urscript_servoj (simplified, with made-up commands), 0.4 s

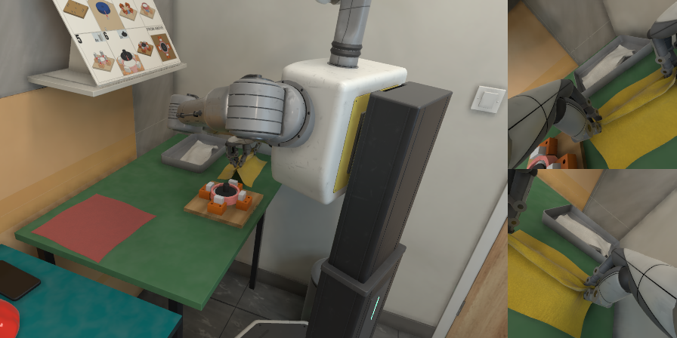R joints 13 56 -29 112 43 -55 20, 586 -357 48, 0 1 -100, 93 37 0, 0, tips 17 39 135, 26 53 136, 4 52 135, -11 47 60. L joints 75 0 -95 92 42 -100 134, 513 -186 72, 1 0 -100, -93 -37 -1, 0, tips 16 -35 134, 25 -50 134, 6 -50 135, -11 -47 60. Torso joints 759. Base. Camera -330 735 696, 56 -69 -46, -74 -67 10
right: servoj([0.2283, 0.9754, -0.5006, 1.9519, 0.7567, -0.9608, 0.3416])
right: rq_move(255)
right: set_thumb([0.017, 0.039, 0.135])
right: set_index([0.026, 0.053, 0.136])
right: set_middle([0.004, 0.052, 0.135])
right: set_ring([-0.011, 0.047, 0.060])
left: servoj([1.3113, -0.0037, -1.6580, 1.6057, 0.7413, -1.7459, 2.3397])
left: rq_move(255)
left: set_thumb([0.016, -0.035, 0.134])
left: set_index([0.025, -0.050, 0.134])
left: set_middle([0.006, -0.050, 0.135])
left: set_ring([-0.011, -0.047, 0.060])
set_torso([0.759])
set_base([0.000, 0.000, 0.0000])

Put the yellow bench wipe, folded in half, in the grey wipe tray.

right: servoj([0.3212, 0.9869, -0.5004, 1.9546, 0.8058, -1.0354, 0.3599])
right: set_thumb([0.019, 0.063, 0.126])
right: set_index([0.023, 0.043, 0.131])
right: set_middle([0.005, 0.043, 0.130])
right: set_ring([-0.011, 0.046, 0.060])
left: servoj([1.3488, 0.0452, -1.6030, 1.6163, 0.7656, -1.7467, 2.2794])
left: set_thumb([0.018, -0.057, 0.126])
left: set_index([0.022, -0.041, 0.130])
left: set_middle([0.005, -0.041, 0.130])
set_base([0.000, 0.000, 0.0002])
